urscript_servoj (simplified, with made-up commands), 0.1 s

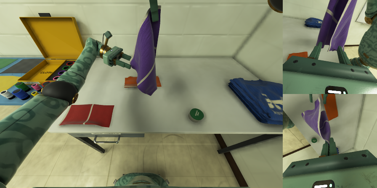R joints 135 -1 -91 52 154 -146 21, 564 -44 1239, 29 -25 -92, 95 -1 30, 2. L joints 79 8 -26 38 154 -131 -32, 600 52 1048, -34 -91 -22, -94 35 1, 50. Torso joints 268. Base. Head 0 49. Camera 174 0 1300, 66 0 -75, 0 -100 0
right: servoj([2.3588, -0.0239, -1.5810, 0.9088, 2.6827, -2.5428, 0.3641])
right: rq_move(250)
left: servoj([1.3839, 0.1403, -0.4454, 0.6557, 2.6943, -2.2811, -0.5618])
left: rq_move(138)
set_torso([0.268])
set_base([0.000, 0.000, 0.0000])
set_head([-0.0004, 0.8492])

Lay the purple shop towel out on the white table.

right: servoj([2.3588, -0.0235, -1.5807, 0.9097, 2.6818, -2.5423, 0.3643])
right: rq_move(255)
left: servoj([1.3894, 0.1377, -0.4456, 0.6442, 2.6953, -2.2847, -0.5641])
left: rq_move(198)
set_head([-0.0019, 0.8490])
